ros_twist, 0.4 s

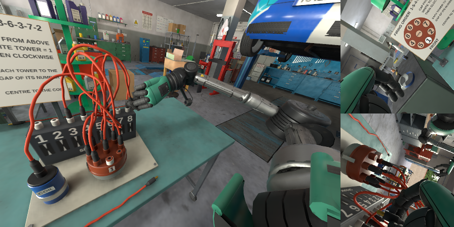R 511 -215 1039, 73 54 -42, -62 78 -9, 10, tips 15 34 124, 24 59 125, 7 59 125, -10 43 56, -22 42 51. L 355 421 1173, 44 24 -87, -90 20 -40, 24, tips 15 -27 124, 23 -66 125, 7 -67 125, -10 -41 66, -22 -39 60. Base. Head -41 22. Camera 171 -61 1231, 60 -61 -52, -64 -75 15

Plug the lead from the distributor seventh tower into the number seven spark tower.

right_twist: {linear: {x: 0.156, y: 0.048, z: -0.042}, angular: {x: 0.21, y: -0.25, z: -0.91}}
right_gripper: {position: 0.000}
right_thumb: {thumb_x: 0.000, thumb_y: 0.000, thumb_z: 0.000}
right_index: {index_x: 0.000, index_y: 0.000, index_z: 0.000}
right_middle: {middle_x: 0.000, middle_y: 0.000, middle_z: 0.000}
right_ring: {ring_x: 0.000, ring_y: 0.000, ring_z: 0.000}
right_little: {little_x: 0.000, little_y: 0.000, little_z: 0.000}
left_twist: {linear: {x: 0.000, y: 0.000, z: 0.000}, angular: {x: 0.00, y: 0.00, z: 0.00}}
left_gripper: {position: 0.024}
left_thumb: {thumb_x: 0.000, thumb_y: 0.000, thumb_z: 0.000}
left_index: {index_x: 0.000, index_y: 0.000, index_z: 0.000}
left_middle: {middle_x: 0.000, middle_y: 0.000, middle_z: 0.000}
left_ring: {ring_x: 0.000, ring_y: 0.000, ring_z: 0.000}
left_little: {little_x: 0.000, little_y: 0.000, little_z: 0.000}
cmd_vel: {linear: {x: 0.000, y: 0.000}, angular: {z: 0.000}}
head: {pan: 0.00, tilt: 0.00}
